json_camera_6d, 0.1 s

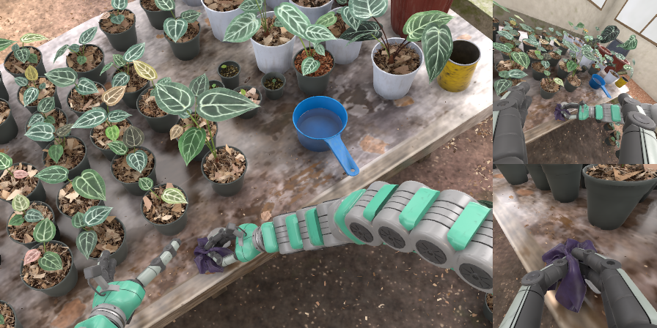R -83 213 1456, -77 25 59, 13 -84 53, 0, tips 0 -8 146, 12 3 147, -12 4 147. L -196 166 1083, 19 -56 80, 89 -25 -38, 126, tips 0 75 145, 12 -74 147, -12 -74 147. Camera 1355, -7 -54 -84
{"right": {"position": [-0.083, 0.213, 1.456], "rotation": [-0.624, -0.484, -0.614, 0.133, -0.839, 0.527], "gripper": 0.000, "thumb": [0.000, -0.008, 0.146], "index": [0.012, 0.003, 0.147], "middle": [-0.012, 0.004, 0.147]}, "left": {"position": [-0.196, 0.166, 1.083], "rotation": [-0.419, -0.786, -0.455, 0.889, -0.251, -0.383], "gripper": 0.126, "thumb": [0.000, 0.075, 0.145], "index": [0.012, -0.074, 0.147], "middle": [-0.012, -0.074, 0.147]}}

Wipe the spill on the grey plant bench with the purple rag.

{"right": {"position": [-0.084, 0.214, 1.456], "rotation": [-0.623, -0.484, -0.614, 0.132, -0.839, 0.527], "gripper": 0.000, "thumb": [0.000, 0.022, 0.127], "index": [0.012, -0.022, 0.132], "middle": [-0.012, -0.018, 0.134]}, "left": {"position": [-0.196, 0.166, 1.083], "rotation": [-0.419, -0.786, -0.454, 0.889, -0.251, -0.383], "gripper": 0.126, "thumb": [0.000, 0.075, 0.145], "index": [0.012, -0.074, 0.147], "middle": [-0.012, -0.074, 0.147]}}
